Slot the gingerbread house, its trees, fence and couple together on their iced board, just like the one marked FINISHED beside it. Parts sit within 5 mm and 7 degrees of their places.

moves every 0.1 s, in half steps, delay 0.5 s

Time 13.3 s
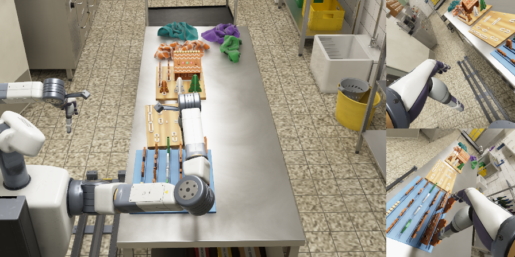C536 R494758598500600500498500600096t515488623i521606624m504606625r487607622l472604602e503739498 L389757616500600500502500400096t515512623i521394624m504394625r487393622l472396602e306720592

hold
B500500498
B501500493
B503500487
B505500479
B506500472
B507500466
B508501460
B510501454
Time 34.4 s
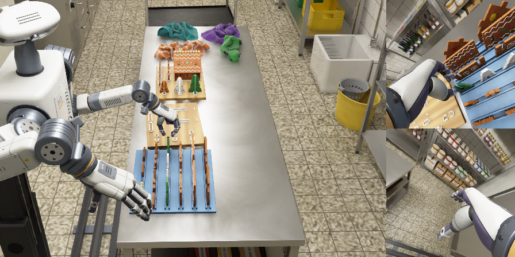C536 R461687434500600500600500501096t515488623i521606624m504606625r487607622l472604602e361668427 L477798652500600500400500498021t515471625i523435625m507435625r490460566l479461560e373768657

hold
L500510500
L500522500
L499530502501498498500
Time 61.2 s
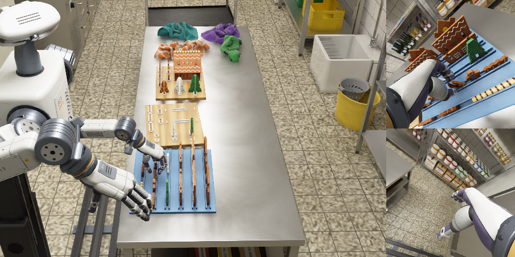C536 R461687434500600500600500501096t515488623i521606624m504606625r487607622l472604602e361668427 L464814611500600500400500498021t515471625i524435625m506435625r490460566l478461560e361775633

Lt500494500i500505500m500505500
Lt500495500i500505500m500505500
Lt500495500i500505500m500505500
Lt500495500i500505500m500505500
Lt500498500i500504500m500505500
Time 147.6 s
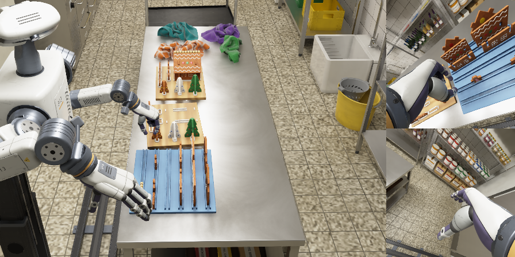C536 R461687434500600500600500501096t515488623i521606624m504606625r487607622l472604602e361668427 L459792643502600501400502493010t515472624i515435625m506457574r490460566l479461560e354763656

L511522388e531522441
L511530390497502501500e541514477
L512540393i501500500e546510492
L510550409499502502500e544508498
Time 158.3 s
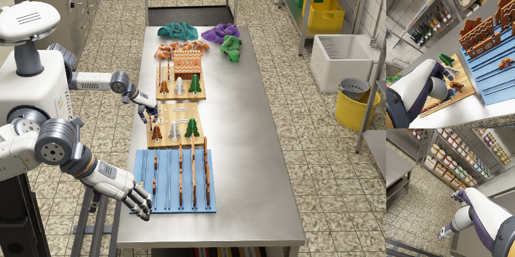C536 R461687434500600500600500501096t515488623i521606624m504606625r487607622l472604602e361668427 L456796670505600500401505487010t515472624i515435626m507457574r490460566l479460559e347745673

L514500387
L515506385499506502500
L514510387499506502500
L512516391499506502500
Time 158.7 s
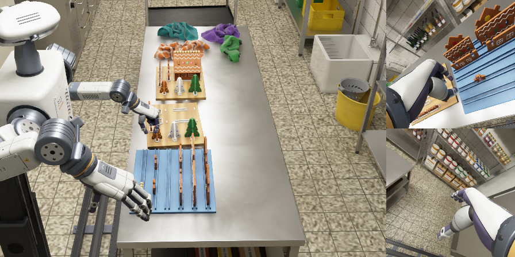C536 R461687434500600500600500501096t515488623i521606624m504606625r487607622l472604602e361668427 L459793643503600500400503491010t515472624i515435626m507457574r490460566l479460559e355758665

L512524391499504502500
L511536406499504502500
L510542425499504502500
L506544453
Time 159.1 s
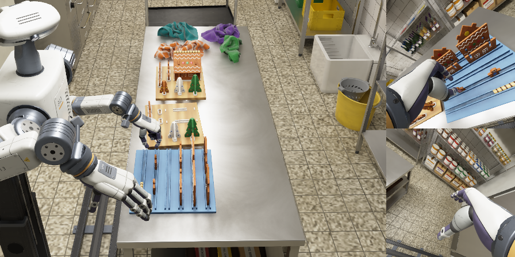C536 R461687434500600500600500501096t515488623i521606624m504606625r487607622l472604602e361668427 L462793623502600500400502494010t515472624i515435626m507457574r490460566l479460559e362766656

L501540475
L499526491500500500500
hold
hold
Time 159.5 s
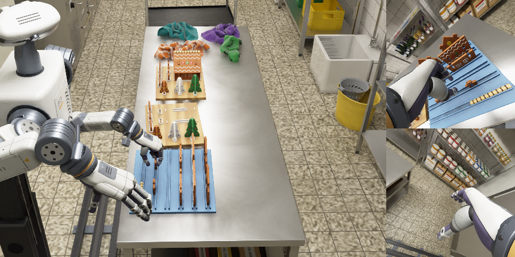C536 R461687434500600500600500501096t515488623i521606624m504606625r487607622l472604602e361668427 L464800600500600500400500497010t515472624i515435626m507457574r490460566l479460559e370775639

hold
L500512500
L500524500
L500530500
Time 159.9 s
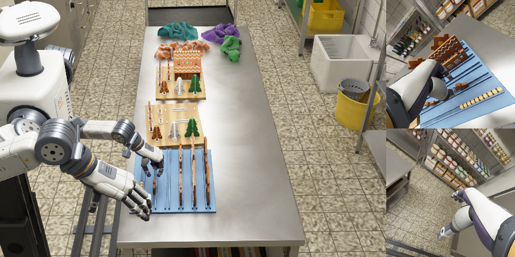C536 R461687434500600500600500501096t515488623i521606624m504606625r487607622l472604602e361668427 L465806597500600500400500498010t515472624i515435626m507457574r490460566l479460559e370776636

L500532500
L500528500e500498506
L500524500
L502520501
L500516500
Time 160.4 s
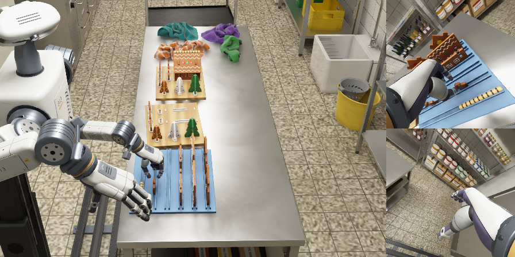C536 R461687434500600500600500501096t515488623i521606624m504606625r487607622l472604602e361668427 L465808597500600500400500498010t515472624i515435626m507457574r490460566l479460559e369776636

L500510500
hold
hold
hold
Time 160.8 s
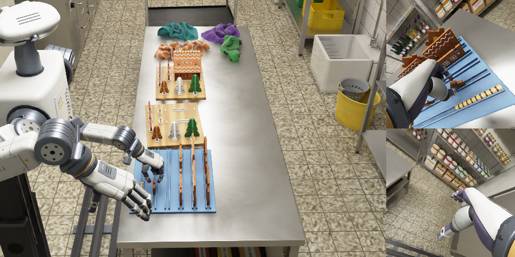C536 R461687434500600500600500501096t515488623i521606624m504606625r487607622l472604602e361669427 L465814597500600500400500498010t515472624i515435626m507457574r490460566l479460559e368776637

Lt500495500i500506500
hold
Lt500495500i500507500
Lt500495500i501507500
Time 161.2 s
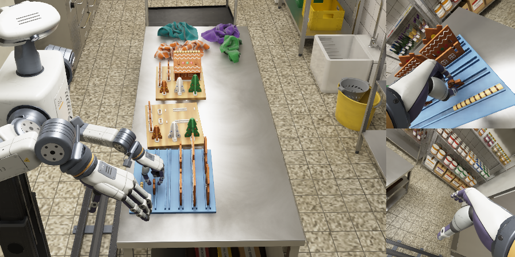C536 R461687434500600500600500501096t515488623i521606624m504606625r487607622l472604602e361669427 L465817597500600500400500498010t515472624i515435626m507457574r490460566l479460559e368776637

Lt500495500i501507500
Lt500495500i501507499
Lt501497499i501505498
Lt501493497i502509497m500500498r500500499l500500499
Lt501488495i502512495m500500497r500500497l500500497
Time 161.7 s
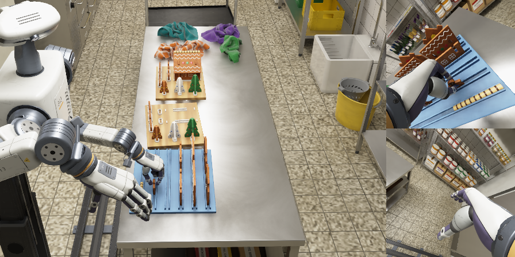C536 R461687434500600500600500501096t515488623i521606624m504606625r487607622l472604602e361669427 L465817597500600500400500498002t515466625i516442626m507457574r490460566l479460559e368776637

Lm500500497
L500490500m500500497r500500497
L500472500m500500497r500500497l501499498
L500454511i502512496m500500497l501499498
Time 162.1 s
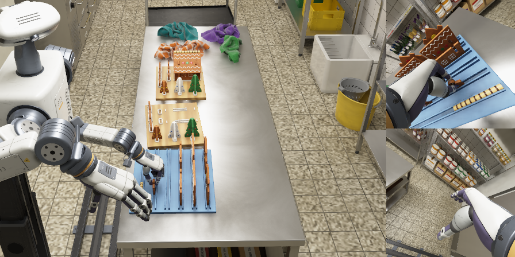C536 R461687434500600500600500501096t515488623i521606624m504606625r487607622l472604602e361669427 L465817597500600500400500498000t515465625i516445626m507457574r490460566l479460559e368776637

L500440528m500500497r500500497l501499498
L499438553m500500497r500499497l500500498
L499442579499498502500
L499452596t502489497m500500497r500499498l500500498
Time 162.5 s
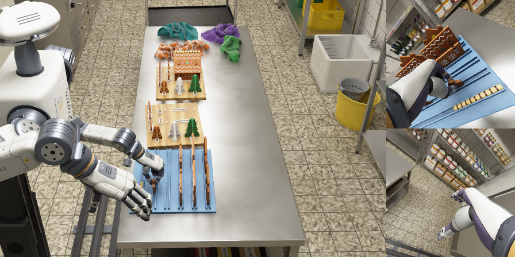C536 R461687434500600500600500501096t515488623i521606624m504606625r487607622l472604602e361669427 L465815597500600500400500498000t515464624i516446626m507457570r490460562l479460556e368776637

L498460604500498500500
L496466608501498498500
L498470609501496498500m500499499r500499499l500499499
L498474611
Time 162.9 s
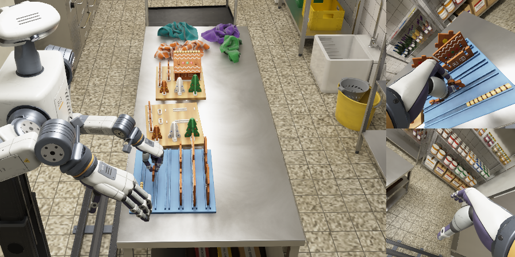C536 R461687434500600500600500501096t515488623i521606624m504606625r487607622l472604602e361669427 L465803604500600500400500497000t514464624i516446626m507457566r490459559l479459553e369774642

L498478611500496500500
L499482613m500499499r499499499
L499486613
L499488613502498501500
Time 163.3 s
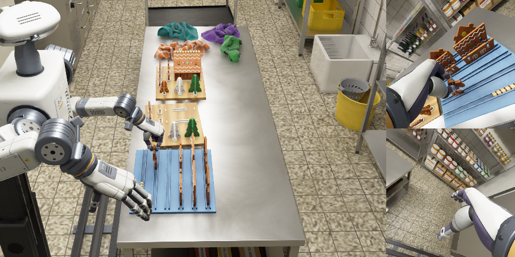C536 R461687434500600500600500501096t515488623i521606624m504606625r487607622l472604602e361669427 L464795627500600500400500496000t515464624i516446626m507457564r490459557l479459552e366767657

L497490613501496498500
L497492613501496498500
L497496613
L499498613502498501500
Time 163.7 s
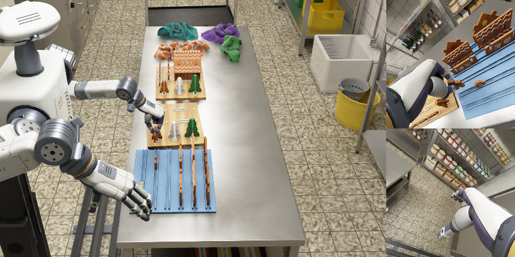C536 R461687434500600500600500501096t515488623i521606624m504606625r487607622l472604602e361669427 L464790650500600499400500493000t515464624i516446626m507455563r490458556l478458551e361756670

L499502613500496500500
L499506613501496498500
L497510613
L497514613500496500500
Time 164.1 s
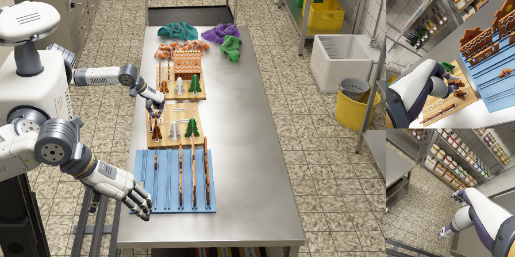C536 R461687434500600500600500501096t515488623i521606624m504606625r487607622l472604602e361669427 L463788674501600499400501491000t515464624i516446626m507455563r490457556l478458551e357747677

L499518613
L498528609501496498500
L498538604
L499548592
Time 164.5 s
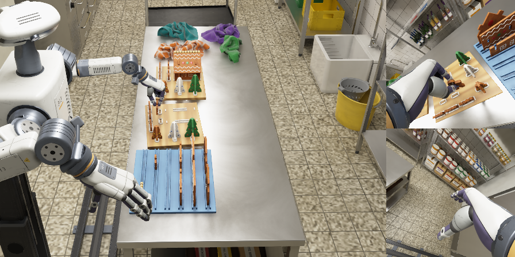C536 R461687434500600500600500501096t515488623i521606624m504606625r487607622l472604602e361669427 L463789698502600499401501489000t515464624i516446626m507455563r490457556l478458551e357741682

L499556575502498501500
L498558549
L498552527
L498536510
